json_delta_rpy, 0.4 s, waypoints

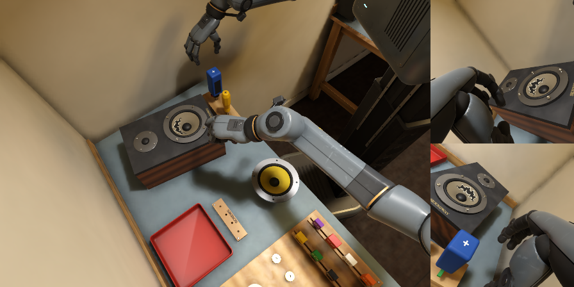R 508 -286 255, 0 0 -100, 94 33 0, 65, tips 17 6 124, 27 87 125, 6 87 125, -16 88 121. L 525 57 264, 26 -17 -95, -86 40 -30, 11, tips 18 -27 108, 26 -65 109, 6 -44 74, -13 -41 67. Base. Camera 558 442 928, -2 -48 -87, -98 19 -9

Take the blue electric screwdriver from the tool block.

{"right": {"position": {"x": -12.2, "y": 56.9, "z": 0.1}, "rotation": {"roll": 0.0, "pitch": 0.0, "yaw": 0.1}, "thumb": {"thumb_x": 0.1, "thumb_y": -0.5, "thumb_z": 0.0}, "index": {"index_x": 0.3, "index_y": 0.6, "index_z": -0.1}, "middle": {"middle_x": 0.0, "middle_y": -0.2, "middle_z": 0.0}, "ring": {"ring_x": -0.2, "ring_y": 0.2, "ring_z": 0.0}}, "left": {"position": {"x": -7.7, "y": 20.8, "z": 15.2}, "rotation": {"roll": 0.1, "pitch": -3.3, "yaw": -10.8}, "grip": 0.12, "thumb": {"thumb_x": -0.2, "thumb_y": -0.6, "thumb_z": 0.2}, "index": {"index_x": -0.1, "index_y": -0.3, "index_z": 0.1}, "middle": {"middle_x": 0.0, "middle_y": 0.0, "middle_z": 0.1}, "ring": {"ring_x": -0.1, "ring_y": 0.1, "ring_z": -0.4}}}
